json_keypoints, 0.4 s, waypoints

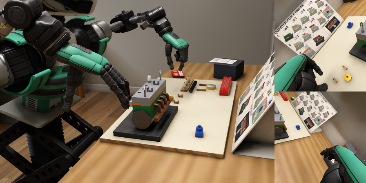R 458 -398 1028, 1 1 -100, 87 50 1, 96, tips 15 -12 123, 21 106 124, 4 106 125, -13 107 122, -28 104 102. L 474 224 938, -1 -1 -100, -95 31 0, 11, tips 15 -28 125, 16 -66 126, 6 -43 74, -10 -40 66, -21 -39 60. Base. Camera 759 -907 1256, -35 87 -34, 93 36 -6
{"right": {"points": [457.6, -398.4, 1148.2, 408.0, -426.5, 1027.7, 508.6, -368.7, 1028.7], "thumb": [15.0, -12.0, 123.1], "index": [21.1, 105.6, 124.2], "middle": [4.0, 106.3, 125.3], "ring": [-12.5, 106.7, 121.6], "little": [-28.1, 104.4, 102.2]}, "left": {"points": [474.4, 224.3, 1057.7, 458.8, 228.4, 937.8, 488.6, 218.7, 937.7], "thumb": [15.0, -28.1, 124.8], "index": [15.5, -65.8, 125.8], "middle": [6.2, -43.2, 74.2], "ring": [-9.7, -39.8, 65.6], "little": [-21.3, -39.1, 59.6]}, "base": [0.0, 0.0, 0.000]}

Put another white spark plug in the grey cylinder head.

{"right": {"points": [458.1, -398.7, 1147.5, 408.3, -426.8, 1027.1, 508.9, -369.0, 1028.0]}, "left": {"points": [489.0, 368.3, 1004.6, 476.4, 377.7, 884.6, 501.0, 358.8, 884.6], "thumb": [14.9, -28.3, 124.8], "index": [15.4, -65.4, 125.7], "middle": [6.3, -43.2, 74.0], "ring": [-9.8, -39.7, 65.6], "little": [-20.8, -39.3, 59.0]}}
